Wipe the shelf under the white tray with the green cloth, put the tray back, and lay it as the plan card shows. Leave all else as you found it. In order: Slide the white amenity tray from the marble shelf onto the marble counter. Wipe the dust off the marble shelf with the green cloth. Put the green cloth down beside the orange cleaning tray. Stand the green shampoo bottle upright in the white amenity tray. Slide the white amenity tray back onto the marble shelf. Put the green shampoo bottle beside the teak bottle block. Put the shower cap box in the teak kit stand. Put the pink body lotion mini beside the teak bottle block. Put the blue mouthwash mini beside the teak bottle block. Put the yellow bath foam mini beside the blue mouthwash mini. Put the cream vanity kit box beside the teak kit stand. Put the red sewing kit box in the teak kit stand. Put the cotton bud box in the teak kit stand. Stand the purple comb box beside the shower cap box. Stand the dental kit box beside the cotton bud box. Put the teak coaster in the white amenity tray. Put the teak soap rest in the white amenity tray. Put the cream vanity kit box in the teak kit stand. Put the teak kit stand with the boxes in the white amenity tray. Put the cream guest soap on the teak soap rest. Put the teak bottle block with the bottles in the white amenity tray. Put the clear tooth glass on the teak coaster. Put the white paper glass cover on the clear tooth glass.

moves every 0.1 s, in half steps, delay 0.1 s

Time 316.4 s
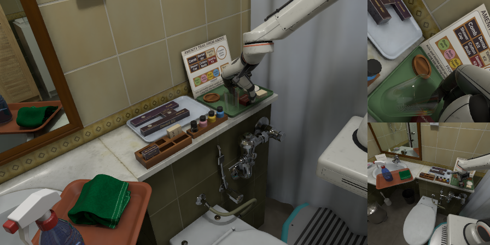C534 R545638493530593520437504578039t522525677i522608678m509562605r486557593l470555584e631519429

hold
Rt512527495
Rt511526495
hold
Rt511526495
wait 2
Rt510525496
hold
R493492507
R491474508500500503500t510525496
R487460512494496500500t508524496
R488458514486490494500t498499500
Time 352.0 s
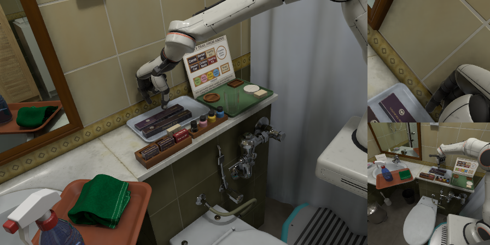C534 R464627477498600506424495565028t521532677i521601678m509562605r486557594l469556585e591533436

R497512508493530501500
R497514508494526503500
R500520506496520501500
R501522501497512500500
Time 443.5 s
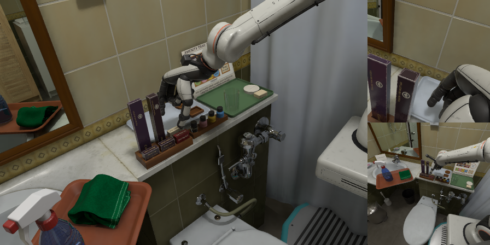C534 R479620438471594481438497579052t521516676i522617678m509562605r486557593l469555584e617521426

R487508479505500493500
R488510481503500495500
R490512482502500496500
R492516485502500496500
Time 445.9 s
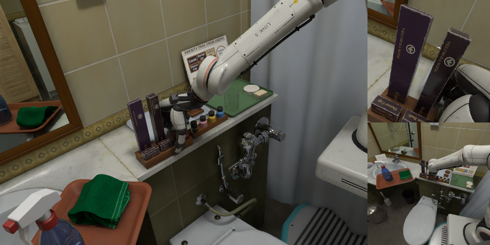C534 R476639432477596485439498580043t521522676i522610678m509562605r486557593l469555584e604526424

Rt501500500i500499500
Rt501512499i501489499m500500498r500500498l501500499
Rt501524496i502478496m500499495r500500496l501501496
Rt502531494i503471493r500500496
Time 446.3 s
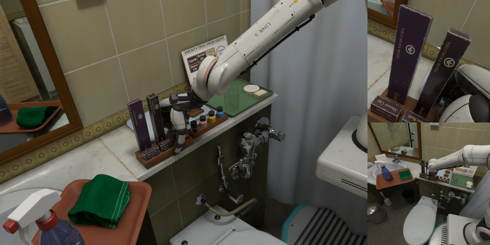C534 R476639432477596485439498580040t522524676i522608678m509561603r486557591l470556583e604526424

Rm500500495r500500496l501501496
Rt502532494i503469493m500500495r500500496l501501497
Ri503470493m500500496r500501496l501501497
Rm500500496r500501496l500501497
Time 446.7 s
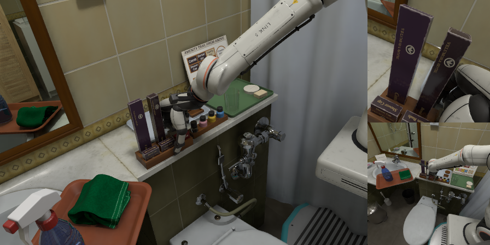C534 R476639432477596485439498580039t521524677i521607678m509561596r486557586l470557578e604526424

Rm500500496r499501496l500501497
R503496500m500500496r499501496l500501497
R503478500m500501497r499501496l500501497
R501456504
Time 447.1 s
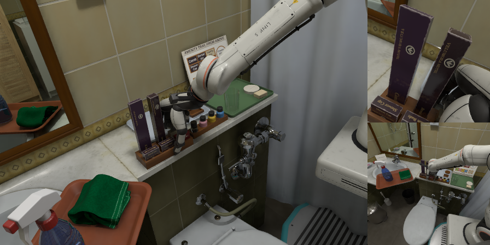C534 R476637432477596485439498580039t521524677i521607678m509561592r486559582l469559574e605526424

R497436521m500502498r500502498l500501498
R496430544
R489438572
R488456594
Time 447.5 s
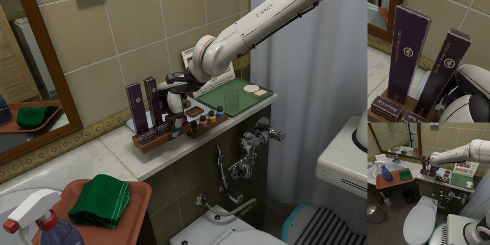C534 R475624441477596485439498580040t521524677i521607678m509563590r486560580l469560572e609524426

R486476607500502500500
R484490608
R484510608
R486526604
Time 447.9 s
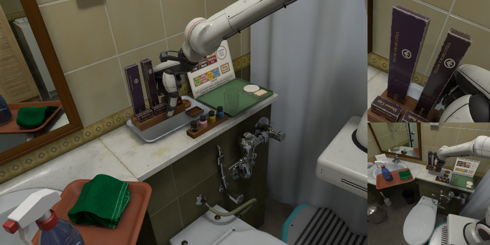C534 R470623464478596485440499580040t521524677i521607678m509563590r486560580l469560572e604526433

R490542582
R493550558
R497548530
R501540513
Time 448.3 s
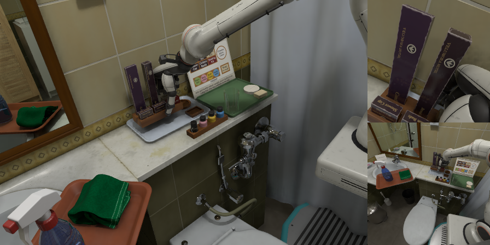C534 R468633478478596485440499580040t521524677i521607678m509563590r486560580l469560572e597530438

R503522503
hold
hold
hold
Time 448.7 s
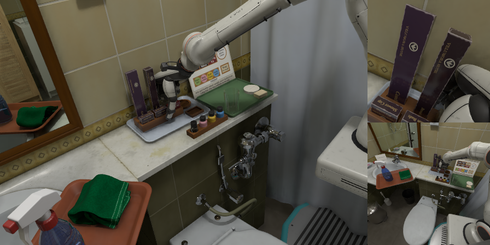C534 R468636478477596485440498580040t521524677i521607678m509563590r486560580l469560572e596531439

hold
R501498499
R500500500499498501500
hold
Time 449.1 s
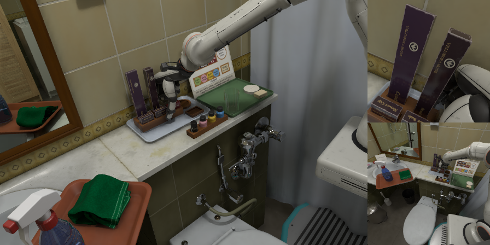C534 R468637478477596485440498580040t521524677i521607678m509563590r486560580l469560572e596531439

R501500501
R503502500
R503504500
hold
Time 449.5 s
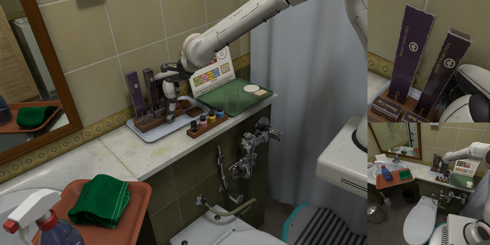C534 R467638478477596485439498580040t521524677i521607678m509563590r486560580l469560572e595531439

hold
R503500500499500499500t501524496i503477496
Rt500508499i501492499
Rt500499500i500501500
